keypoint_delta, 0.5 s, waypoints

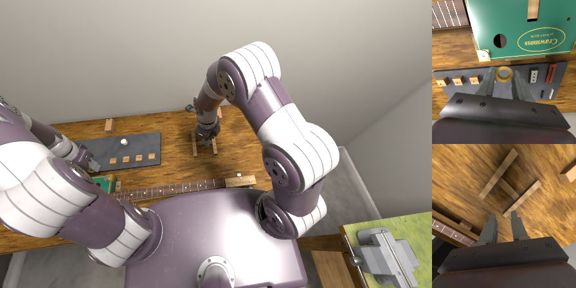R -30 677 389, 0 100 0, 49 0 87, 31. L -482 683 268, 0 100 1, -99 0 14, 37. Base. Camera 785, 0 88 48, 100 0 0

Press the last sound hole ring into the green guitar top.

R501500500500500500500500500 L509510443537500491465500501 B500500500
